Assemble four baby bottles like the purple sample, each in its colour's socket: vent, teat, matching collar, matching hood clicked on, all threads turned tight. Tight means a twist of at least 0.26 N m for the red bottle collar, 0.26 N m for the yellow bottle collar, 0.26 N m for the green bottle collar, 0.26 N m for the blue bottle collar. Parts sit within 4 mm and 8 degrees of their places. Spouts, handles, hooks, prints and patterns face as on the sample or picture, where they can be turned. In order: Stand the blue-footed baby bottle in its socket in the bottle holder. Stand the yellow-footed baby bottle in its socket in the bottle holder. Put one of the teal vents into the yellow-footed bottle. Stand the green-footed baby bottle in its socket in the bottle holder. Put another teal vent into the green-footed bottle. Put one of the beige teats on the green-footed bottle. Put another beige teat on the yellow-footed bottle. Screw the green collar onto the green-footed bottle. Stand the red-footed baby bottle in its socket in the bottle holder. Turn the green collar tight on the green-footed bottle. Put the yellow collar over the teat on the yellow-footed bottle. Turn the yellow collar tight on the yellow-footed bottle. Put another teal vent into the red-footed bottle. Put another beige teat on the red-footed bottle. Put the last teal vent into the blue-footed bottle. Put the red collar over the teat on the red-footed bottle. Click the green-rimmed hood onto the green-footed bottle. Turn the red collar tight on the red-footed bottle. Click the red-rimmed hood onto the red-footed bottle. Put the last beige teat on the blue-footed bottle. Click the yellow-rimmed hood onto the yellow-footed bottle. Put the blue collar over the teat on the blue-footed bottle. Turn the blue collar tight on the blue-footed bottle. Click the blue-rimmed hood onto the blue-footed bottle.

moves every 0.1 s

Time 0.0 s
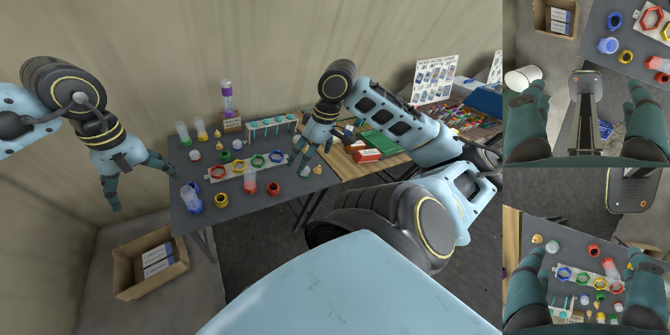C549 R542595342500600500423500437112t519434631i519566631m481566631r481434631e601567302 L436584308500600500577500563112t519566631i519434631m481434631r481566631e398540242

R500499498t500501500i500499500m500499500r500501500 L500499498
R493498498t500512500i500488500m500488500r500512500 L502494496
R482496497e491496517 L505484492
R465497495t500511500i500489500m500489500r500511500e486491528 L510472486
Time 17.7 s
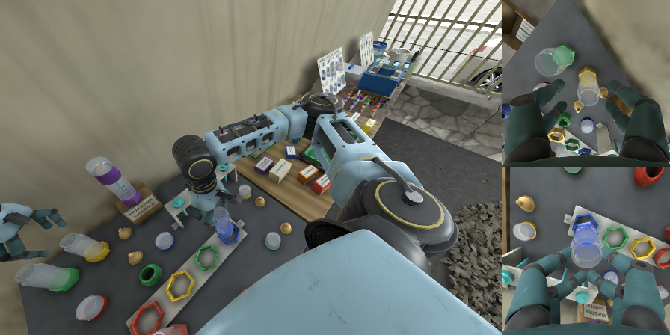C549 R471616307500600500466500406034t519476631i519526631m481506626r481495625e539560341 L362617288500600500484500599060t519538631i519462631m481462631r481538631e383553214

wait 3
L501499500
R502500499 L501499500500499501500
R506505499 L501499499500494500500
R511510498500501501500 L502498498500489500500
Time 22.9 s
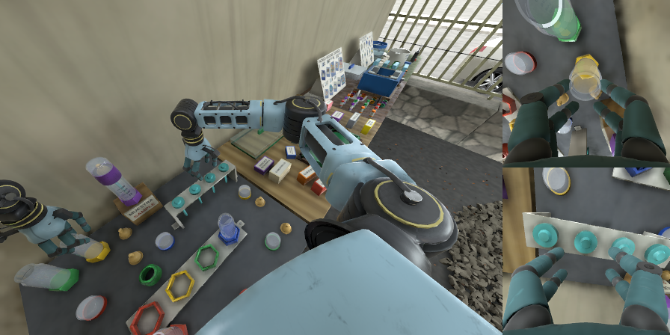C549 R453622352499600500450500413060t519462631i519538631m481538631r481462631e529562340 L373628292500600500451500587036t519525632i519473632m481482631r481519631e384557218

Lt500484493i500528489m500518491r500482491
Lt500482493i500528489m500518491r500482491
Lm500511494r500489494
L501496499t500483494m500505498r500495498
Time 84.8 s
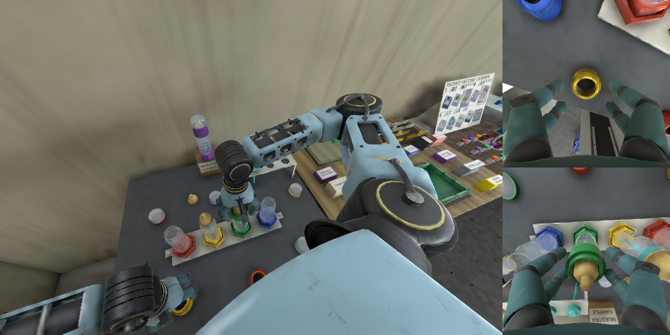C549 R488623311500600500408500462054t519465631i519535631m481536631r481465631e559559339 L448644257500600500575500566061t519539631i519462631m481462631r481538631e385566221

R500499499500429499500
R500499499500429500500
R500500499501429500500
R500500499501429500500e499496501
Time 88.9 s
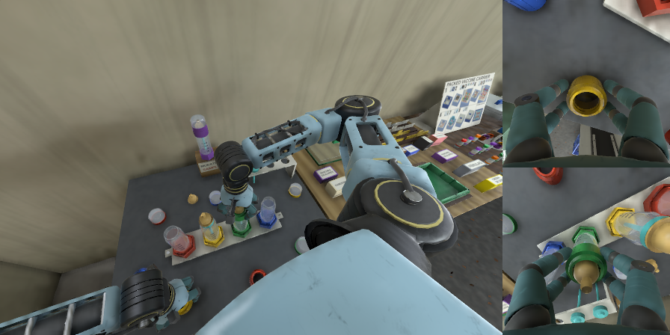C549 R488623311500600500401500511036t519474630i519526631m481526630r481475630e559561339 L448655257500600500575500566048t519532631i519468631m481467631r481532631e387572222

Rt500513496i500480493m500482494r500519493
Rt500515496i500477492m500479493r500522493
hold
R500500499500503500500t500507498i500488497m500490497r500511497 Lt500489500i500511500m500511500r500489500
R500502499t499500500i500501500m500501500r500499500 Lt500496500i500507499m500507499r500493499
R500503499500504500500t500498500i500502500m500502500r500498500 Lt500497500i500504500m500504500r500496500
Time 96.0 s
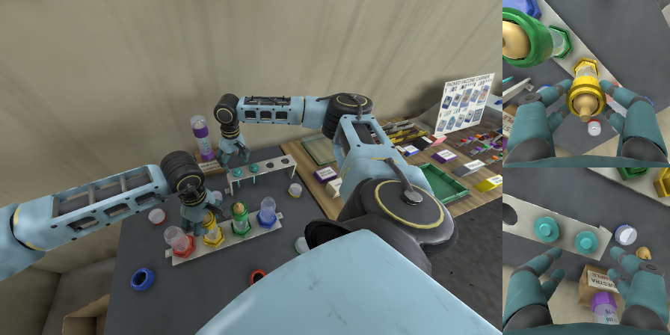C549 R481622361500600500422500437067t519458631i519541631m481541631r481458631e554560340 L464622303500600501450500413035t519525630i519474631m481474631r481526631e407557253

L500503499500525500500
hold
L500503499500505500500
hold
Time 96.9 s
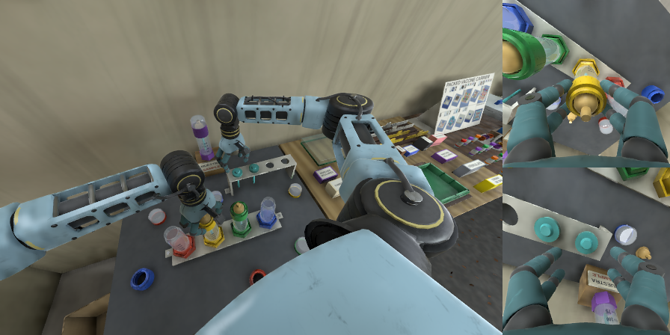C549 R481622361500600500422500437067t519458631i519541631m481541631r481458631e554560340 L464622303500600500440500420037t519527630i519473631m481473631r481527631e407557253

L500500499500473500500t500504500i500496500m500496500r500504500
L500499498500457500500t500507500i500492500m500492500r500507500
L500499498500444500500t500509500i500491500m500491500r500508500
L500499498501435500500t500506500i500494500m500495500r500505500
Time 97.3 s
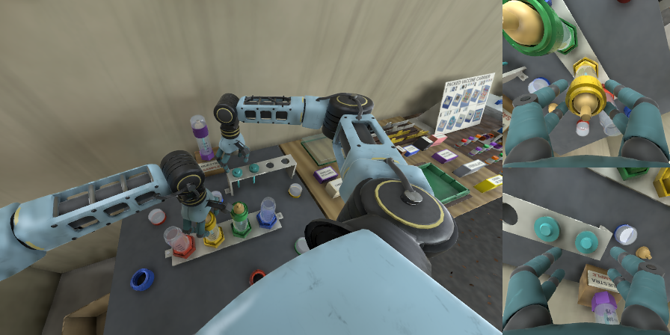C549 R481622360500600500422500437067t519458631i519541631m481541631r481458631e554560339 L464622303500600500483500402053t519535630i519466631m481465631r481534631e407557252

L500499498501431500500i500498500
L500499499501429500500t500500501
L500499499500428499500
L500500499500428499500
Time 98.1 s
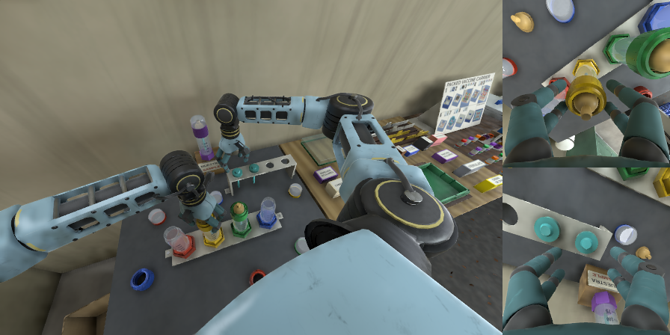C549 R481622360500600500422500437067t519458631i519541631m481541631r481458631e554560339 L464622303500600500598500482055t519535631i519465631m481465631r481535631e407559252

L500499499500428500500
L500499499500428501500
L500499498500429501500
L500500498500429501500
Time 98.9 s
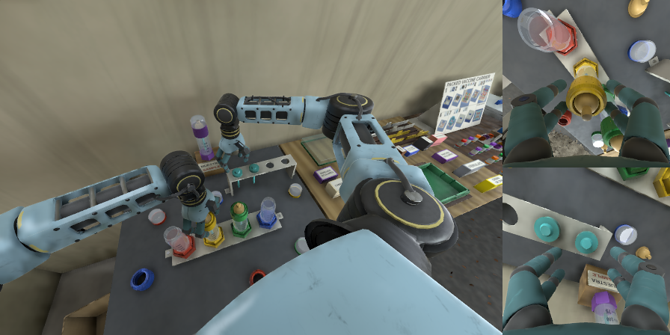C549 R481622360500600500422500437067t519458631i519541631m481541631r481458631e554560339 L464622303500600500518500598055t519535631i519465631m481465631r481535631e407560252

L500499498500428500500
L500499498500428500500
L500500498500428500500
L499500499500428500500
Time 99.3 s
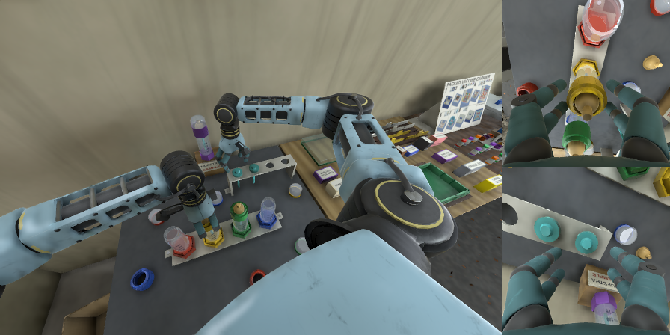C549 R481622360500600500422500437067t519458631i519541631m481541631r481458631e554560339 L464622303500600500451500587055t519535631i519465631m481465631r481535631e407561252

L499500499500428500500
L499499499500428500500
L500499498500429500500
L500500498500429500500
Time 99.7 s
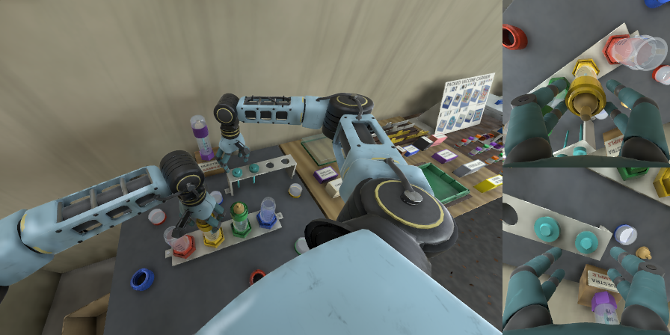C549 R481622360500600500422500437067t519458631i519541631m481541631r481458631e554560339 L464622303500600500402500518055t519535631i519465631m481465631r481535631e407562252

L500500498500432500500
L500500499500450500500
L500499499500471500500
hold
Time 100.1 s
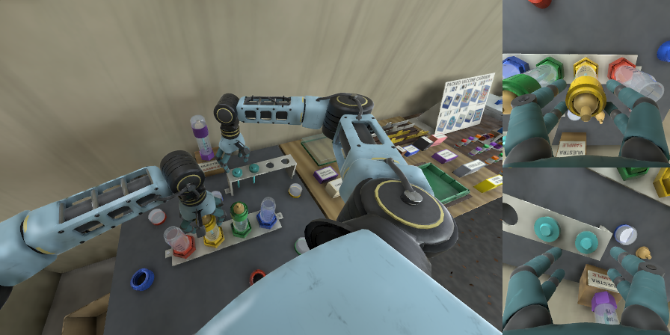C549 R481622360500600500422500437067t519458631i519541631m481541631r481458631e554560339 L464622303500600500406500466055t519535631i519465631m481465631r481535631e407563252

hold
hold
hold
L500501499501503500500t500488499i500512500m500512500r500488500
L500501499501508500500t500488499
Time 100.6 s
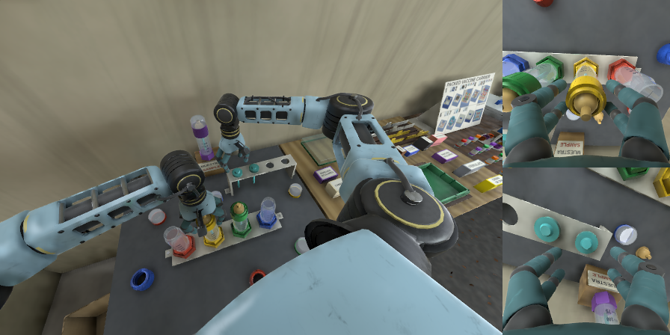C549 R481622360500600500422500437067t519458631i519541631m481541631r481458631e554560339 L464622303500600500406500465050t519533631i519467631m481467631r481533631e407563252

L500502499500520500500t500488500i500512500m500512500r500488500
L500502498500534500500t500498499i500505499m500505499r500495499
L500503498500551500500t500492498i500515496m500514496r500485496
L500503498500563500500t500485495i500525492m500524492r500476492
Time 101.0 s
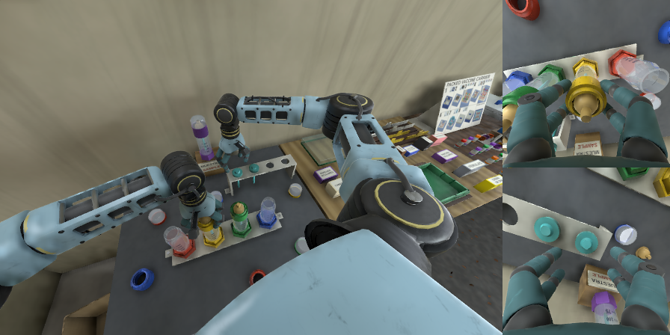C549 R481622360500600500422500437067t519458631i519541631m481541631r481458631e554560339 L464622303500600500400500495038t519526631i519473631m481473631r481527631e407563252

L500503498500571500500t500484495i500526491m500525491r500474491
L500503498500575500500i500525491m500524492
L500502498500576500500
L500502498500576500500t499486496
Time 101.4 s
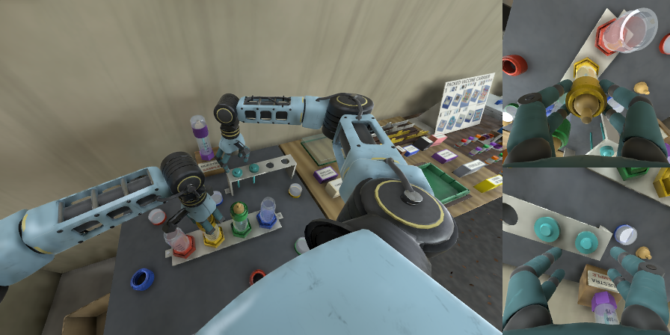C549 R481622360500600500422500437067t519458631i519541631m481541631r481458631e554560340 L464623303500600500419500559035t519525630i519474631m481474630r481527631e407562252

L500502498500576500500
L500502498500577500500
L500502498500577500500
L500502498500577500500
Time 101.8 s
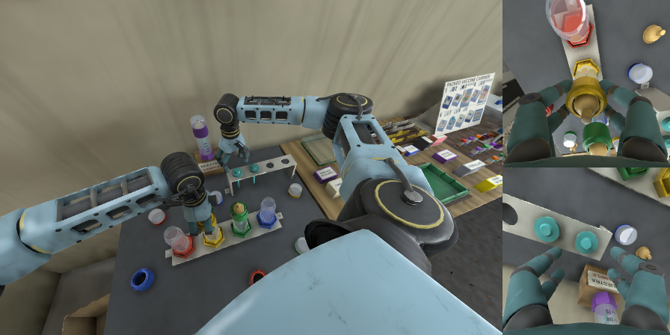C549 R481622360500600500422500437067t519458631i519541631m481541631r481458631e554560339 L464623303500600500489500599035t519525630i519474631m481474631r481527631e407561252

L500502498500576500500
L500502498500576500500
L500502498500576500500
L500503498500576500500
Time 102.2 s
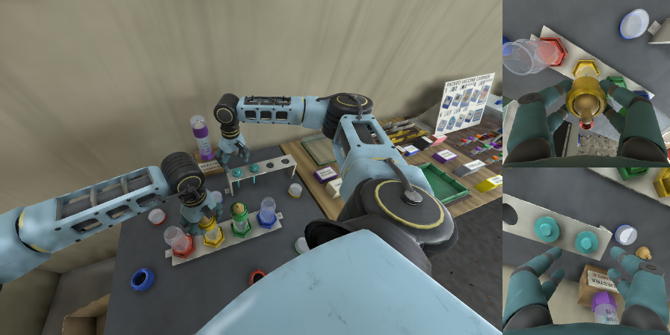C549 R481622360500600500422500437067t519458631i519541631m481541631r481458631e554560339 L464623303500600500573500568035t519525630i519474631m481474631r481527631e407560252

L500503498500577500500
L500502498500577500500
L500502498500577500500
L500503498500576500500
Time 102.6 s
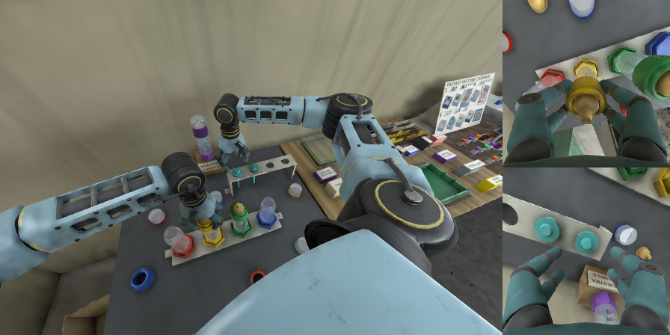C549 R481622360500600500422500437067t519458631i519541631m481541631r481458631e554560340 L464623303500600500600500492035t519525630i519474631m481474631r481527631e407559252

L500503498500576500500
L499503498500576500500
L499503498500576500500
L499503498500576500500
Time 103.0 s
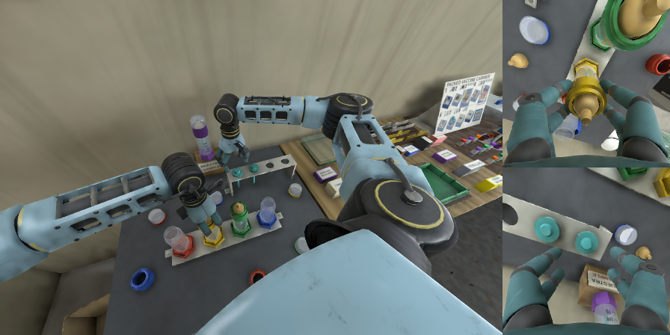C549 R481622360500600500422500437067t519458631i519541631m481541631r481458631e554560340 L464623303500600500561500421035t519525630i519474631m481474631r481527631e407558252

L499503498500576500500
L499503498500577500500
L499503499500577500500
L500503499500573500500
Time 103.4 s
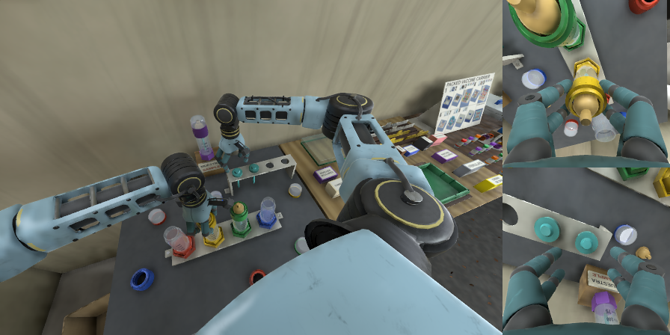C549 R480622361500600500422500437067t519458631i519541631m481541631r481458631e554560340 L464623303500600500483500401035t519525630i519474631m481474631r481527631e407558252

L500503499500556500500
L500502499500535500500
L499502499500517500500
hold
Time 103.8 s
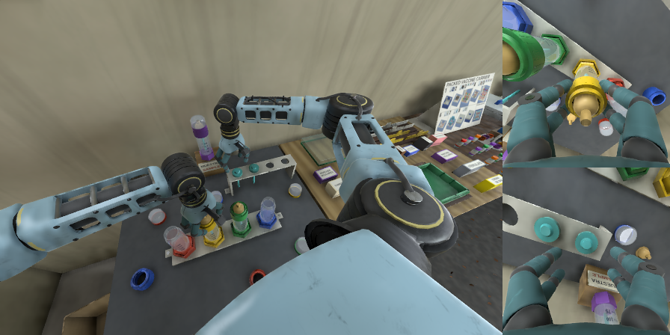C549 R481622361500600500422500437067t519458631i519541631m481541631r481458631e554560340 L464623303500600500438500421035t519525630i519474631m481474631r481527631e407558252

hold
hold
hold
L500501499500497500500t500493499i500513497m500512497r500487497
L500500499500493500500t500501500i500501500m500501500r500501500
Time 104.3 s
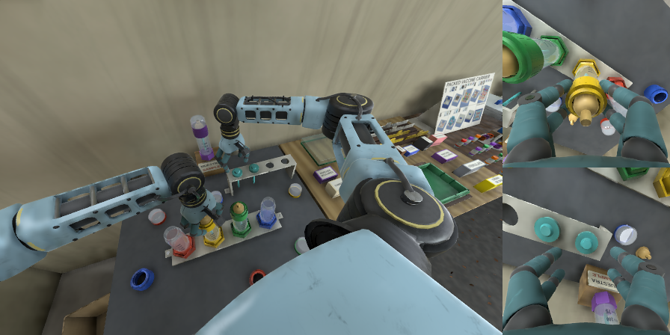C549 R481622361500600500422500437067t519458631i519541631m481541631r481458631e554560340 L464623303500600500437500422036t519525630i519473631m481474631r481527631e407558252

L500499499500484500500t500502500i500498500m500498500r500502500
L499498498500473500500t500504500i500496500m500496500r500504500
L500498498500458500500t500507500i500492500m500492500r500507500
L500498498500445500500t499508500i500492500m500492500r500507500
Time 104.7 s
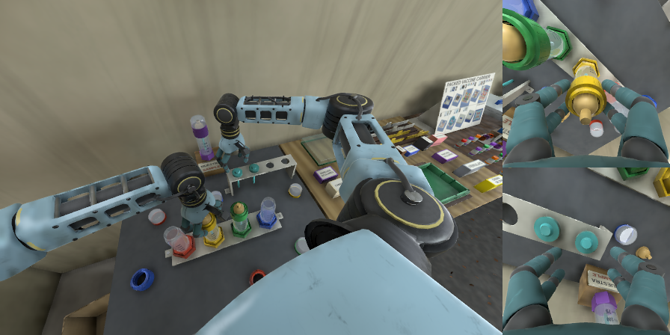C549 R481622360500600500422500437067t519458631i519541631m481541631r481458631e554560339 L464623303500600500458500409045t519530631i519469631m481470631r481531631e407557252

L500499498500437500500t499505500i500495500m500495500r500504500
L500499498500433500500
L500500499500431500500
L500500499500431500500
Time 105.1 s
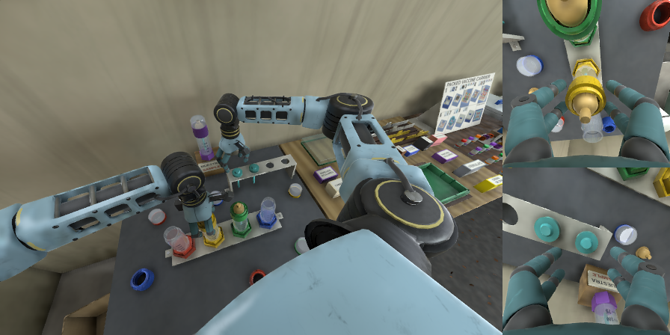C549 R481622360500600500422500437067t519458631i519541631m481541631r481458631e554560339 L464623303500600500528500404054t518535630i519465631m481465631r481535631e407558252

L500500499501431500500
L500500498501431500500
L500499498501431500500
L500499498500431500500
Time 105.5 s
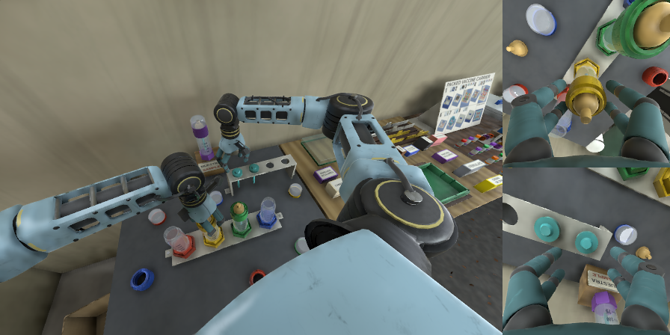C549 R481622360500600500422500437067t519458631i519541631m481541631r481458631e554560339 L464623303500600500586500449054t518535630i519464631m481465631r481535631e407558252

L500499499500431500500
L500500499500434500500
L500500499500452500500
L500500498500472500500
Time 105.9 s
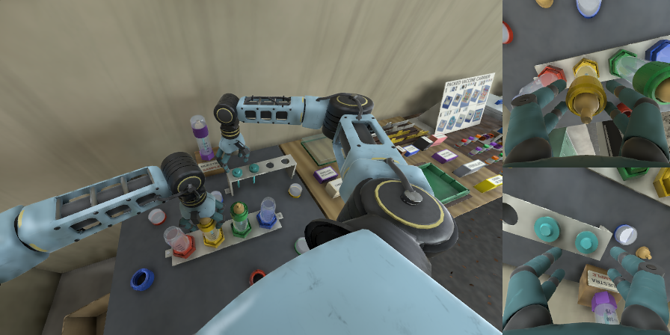C549 R481622360500600500422500437067t519458631i519541631m481541631r481458631e554560339 L464623303500600500599500517054t518535630i519464631m481465631r481535631e407559252

hold
hold
L500499499
hold
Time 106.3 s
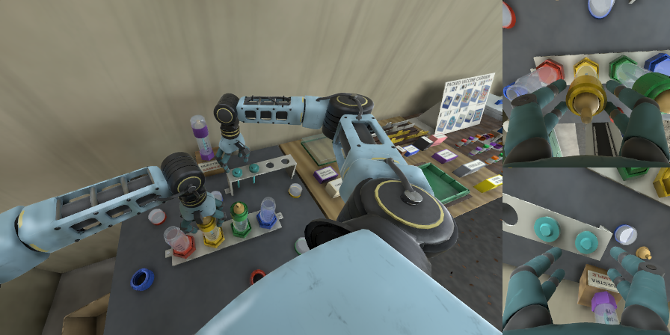C549 R481622360500600500422500437067t519458631i519541631m481541631r481458631e554560339 L464623303500600500596500527054t518535630i519464631m481465631r481535631e407559252

R500504498t500505500i500495500m500495500r500504500 L500500499500502500500t500488500i500512500m500512500r500488500
R500513498 L500501499500505500500
R500521498t500505500i500495500m500495500r500504500 L500501498500514500500t500489500i500512500m500512500r500488500
R499524499t500505500i500495500m500495500r500505500 L500502499501527500500t500499500i500503499m500503499r500497499
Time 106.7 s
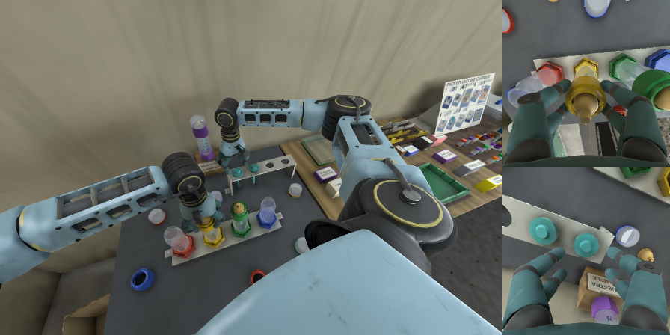C549 R481625360500600500422500437058t519463631i519537631m481537631r481462631e554561339 L464623303500600500597500522039t518527631i519472631m481472631r481527631e407559252

R500522499i500496500m500496500r500505500 L499502499501542500500t500493497i500513496m500514496r500489496
R499516499t500501500i500498500m500498500r500502500 L499503499500557500500t500486495i500523492m500523492r500479492
R500510498t500506499i500491499m500491499r500509499 L500503499500568500500t500485495i500524492m500524492r500478492
Rt500501500i500499500m500499500r500501500 L500503499500574500500i500522493
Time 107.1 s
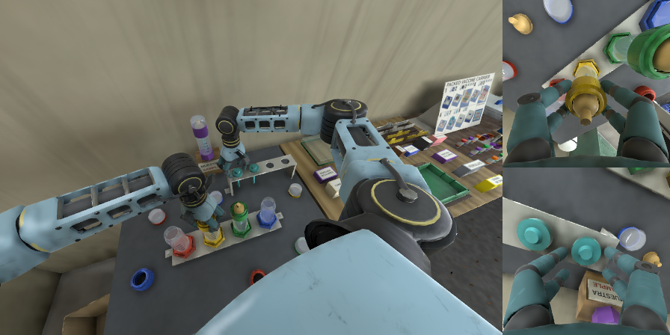C549 R481631360500600500422500437050t519467631i519533631m481533631r481466631e553563340 L464624303500600500595500470037t519526630i519474630m481473630r481525630e407559252

Rr500501500 L500502499500576500500r500479493
R500500499r500498500 L500502498500576500500
Ri500503500 L500502498500567500500
Rt500498500 L500502499500551500500
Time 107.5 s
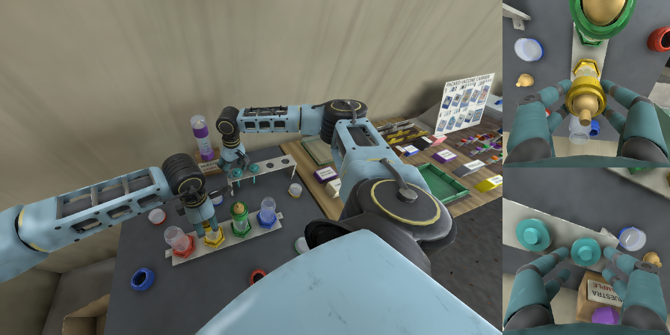C549 R481631360500600500422500437048t519468631i519532631m481533631r481467631e553563340 L464624303500600501544501410036t519526630i519473630m481473630r481525630e407558253

L500502499500536500500
L500502499500527500500
Ri500501501 L500502499499523500500
L500502499499522500500
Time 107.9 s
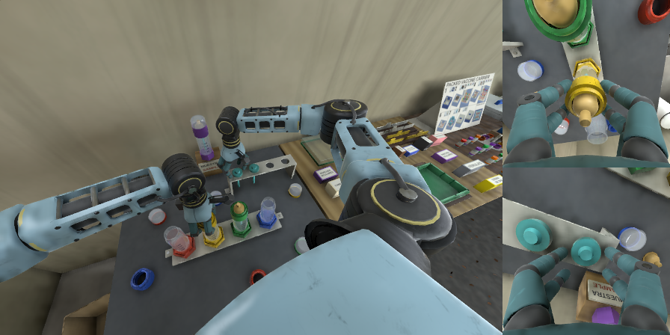C549 R481631360500600500422500437050t519467631i519533631m481533631r481467631e553563340 L464624303500600500507500400036t519526630i519474630m481473630r481525630e407558253

L500502499500522500500
L500502499500522500500
Rt500501500 L500502499500522500500
L500502499500522500500
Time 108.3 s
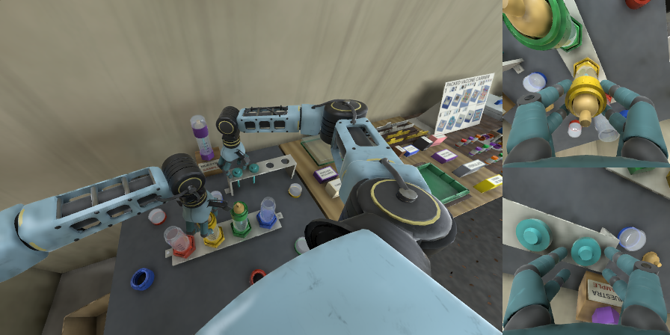C549 R481631361500600500422500437050t519467631i519533631m481533631r481467631e553563340 L464624303500600500484500401036t519526630i519473630m481474630r481525630e407558253

L500502499500520500500
L500502499500516500500
R500499499500500500500 L500500499500498500500
Ri500501500
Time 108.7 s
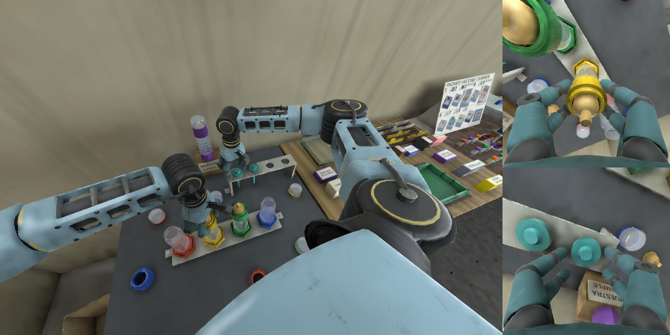C549 R481631360500600500422500437050t519467631i519533631m481533631r481467631e553563340 L464624303500600500476500403035t520525629i519474630m481475630r481525630e407558252

Lt498488497i501523492m501520493
hold
Li501521493m501521493r501479493
Rt500506500i500494500m500494500r500506500 Lt499490497i501516495m501516495r501484495
Rt500512500i500488500m500488500r500512500 L500501499t500497500i500506499m500505499r500494499
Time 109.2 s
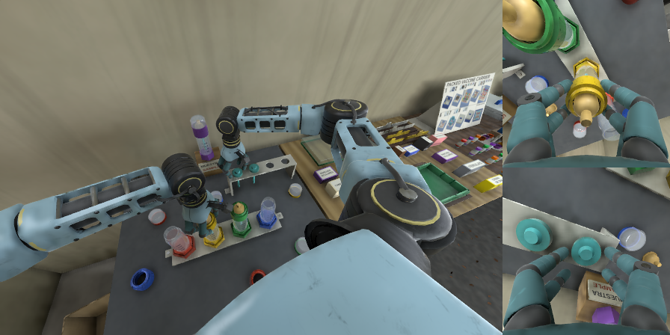C549 R481631360500600500422500437045t519470631i519532631m481531631r481469631e553563339 L464624303500600500479500402036t520526630i519474630m481475630r481525630e407558252

Rt500512500i500488500m500488500r500512500 L500503499t500501500i500499500m500499500r500501500
Rt500512500i500487500m500487500r500512500 L500504499500502500500t500503500i500497500m500497500r500503500
Rt500504499i500493498m500496499r500504499 L500505498500505500500t500505500i500495500m500495500r500505500
R500497499t500509496i500482494m500489495r500511495 L500504499500511500500t499514500i500485500m500485500r500515500
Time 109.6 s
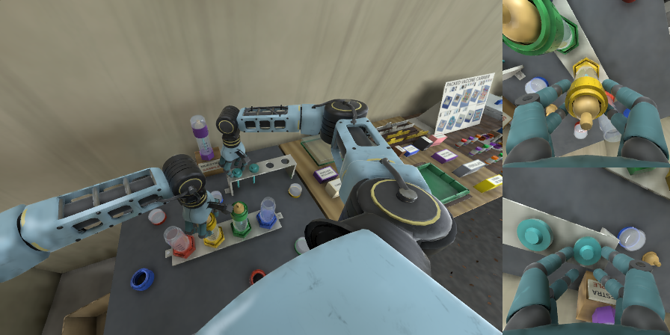C549 R481631360500600500422500437036t519476632i519528633m481519631r481481631e553563340 L464625303500600500477500403042t520529630i519471630m481472630r481529630e407558253

R500493499t500515493i500472489m500482491r500518491 L500499499500517500500t499513501m500485501r500515501
R500481498t500517493i500472489m500482491r500518491 L500491499500522500500t499508501i500491501m500490501r500510501
R500469498t500520494i500471489m500486494r500514494 L500481498501523500500i500497500r500503500
R500453498t500519494m500493497r500508497 L500467498501522500500
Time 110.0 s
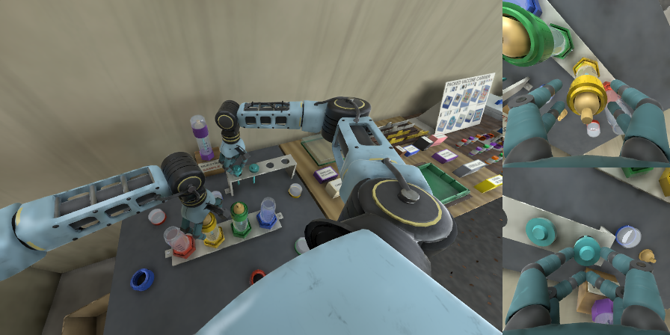C549 R481627360500600500422500437032t519477630i519526631m481506625r481494625e554562339 L464623303500600500458500409066t519541631i519459631m481459631r481541631e407557252

R500441498 L498455496500519500500
R498433496t500517494 L490451489500510500500
R496431492 L480453481500499500500
R487437481e488479502 L468463470500491500500
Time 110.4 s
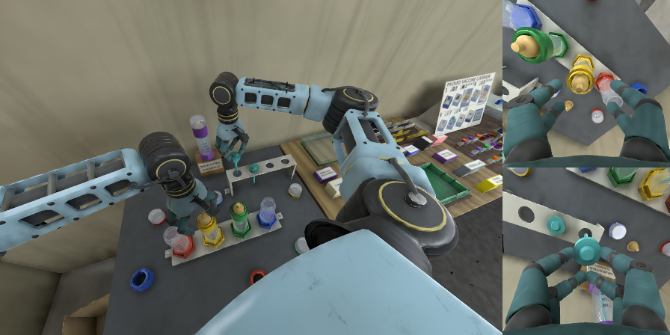C549 R480605359499600500422500437032t519477630i519526631m481506625r481494625e554557339 L460607300500600501446501416066t519541631i519459631m481459631r481541631e404551249

R478445468e479478503 L459473462499486500500
R470457456 L453482457499485500500
R465467448 L450489454499484500500
R462477444 L449493453499484500500
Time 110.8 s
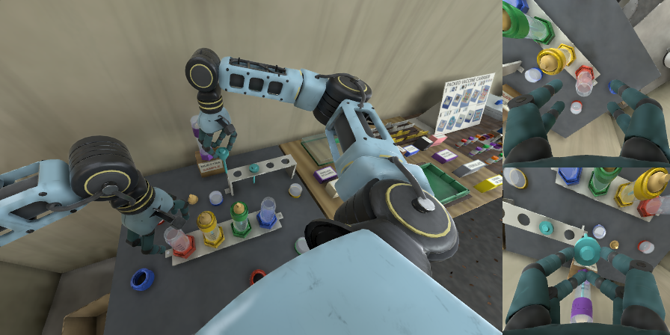C549 R471591346500600500422500437032t519477630i519526631m481506625r481494625e548550341 L446601287500600501460501408066t519541631i519459631m481459631r481541631e392548236

R461484442 L450496453499483500500
R460490441 L450499453499483500500
R460493440e454493496 L450501453499483500500
R460497440e452492493 L450504453499484500500
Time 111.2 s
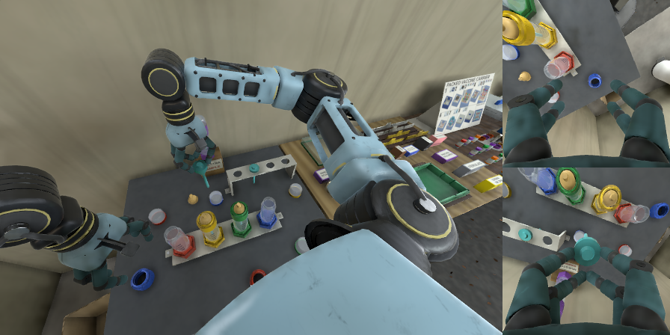C549 R458588328500600500422501437032t519477630i519526631m481506625r481494625e534548340 L430601273501600501477501403066t519541631i519459631m481459631r481541631e383549215

R460499440 L451506453499484501500
R460503440 L455509457499484501500
R460505441 L461511462499484501500
R464509446 L471511472499486500500
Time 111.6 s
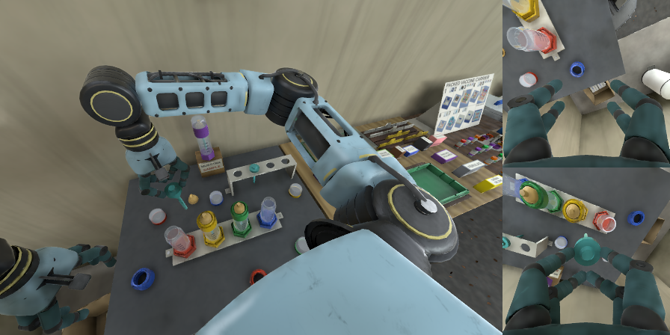C549 R445589310501600500422501437032t519477630i519526631m481506625r481494625e518546337 L416603260500600501494501400066t519541631i519459631m481459631r481541631e381552194

R469511453 L482511481499490500500
R478512466 L491507490
R486511478500500501500
R494507489
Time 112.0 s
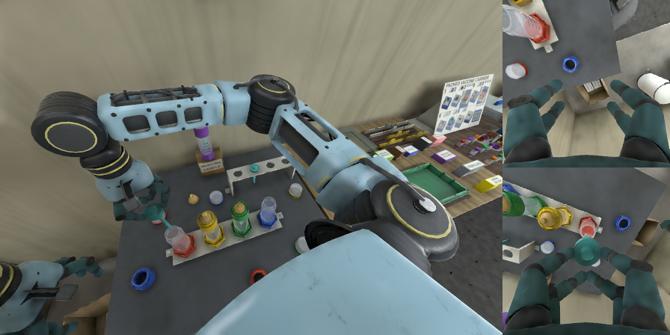C549 R438593299501600500422501437032t519477630i519526631m481506625r481494625e507547332 L413606257500600501500501400066t519541631i519459631m481459631r481541631e382553187

R498504495
R500501498
hold
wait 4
R503499501 L503499501
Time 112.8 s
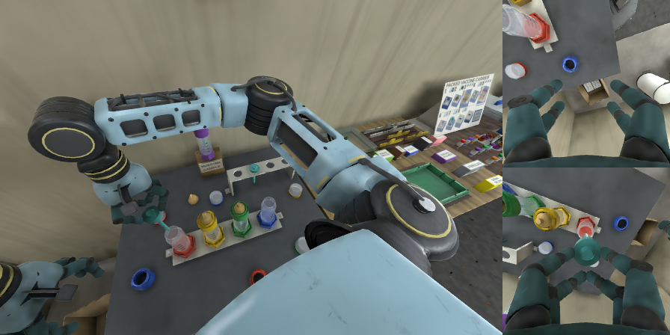C549 R437593298500600500422500437032t519477630i519526631m481506625r481494625e505548331 L413606257500600500500500400066t519541631i519459631m481459631r481541631e382553187

hold
R503499501
hold
hold
